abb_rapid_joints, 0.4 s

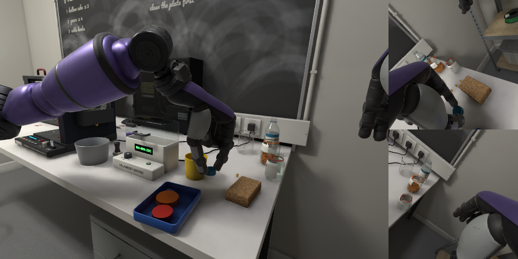R joints 42 29 -11 110 29 -103 19, 806 -434 943, 0 0 -100, 100 0 0, 168, tips 26 -18 216, 37 182 218, 7 183 219, -22 184 213, -49 181 180. L joints 54 11 -59 101 27 -85 40, 741 -76 818, 1 -2 -100, -90 44 -2, 8, tips 27 -58 218, 27 -108 219, 12 -76 115, -17 -72 102, -38 -71 92. Torso joints 417. Camera 270 -289 1045, 84 48 -24, 51 -86 4
T_ROB_R: MoveAbsJ [41.7,29.2,-10.7,110.0,29.4,-102.7,19.0], vmax, fine, tool0;
T_ROB_R: g_MoveTo 168.0;
T_ROB_R: Set_thumb [26.2,-18.5,216.2];
T_ROB_R: Set_index [36.9,182.3,218.3];
T_ROB_R: Set_middle [6.9,183.1,219.3];
T_ROB_R: Set_ring [-21.9,183.8,212.8];
T_ROB_R: Set_little [-49.1,180.7,180.0];
T_ROB_L: MoveAbsJ [54.4,11.0,-59.1,101.3,26.8,-84.8,40.5], vmax, fine, tool0;
T_ROB_L: g_MoveTo 8.4;
T_ROB_L: Set_thumb [26.6,-57.6,217.6];
T_ROB_L: Set_index [27.0,-107.8,219.0];
T_ROB_L: Set_middle [11.7,-76.5,114.5];
T_ROB_L: Set_ring [-17.4,-71.8,101.9];
T_ROB_L: Set_little [-37.6,-71.5,92.3];
Set_torso [416.6];

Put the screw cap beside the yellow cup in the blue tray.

T_ROB_L: MoveAbsJ [51.0,6.7,-62.1,109.3,13.4,-104.9,62.0], vmax, fine, tool0;
T_ROB_L: g_MoveTo 0.0;
T_ROB_L: Set_thumb [27.7,-69.1,214.5];
T_ROB_L: Set_index [28.4,-97.0,216.0];
T_ROB_L: Set_middle [10.8,-78.8,109.1];
T_ROB_L: Set_ring [-17.5,-74.7,98.1];
T_ROB_L: Set_little [-37.6,-72.5,89.3];
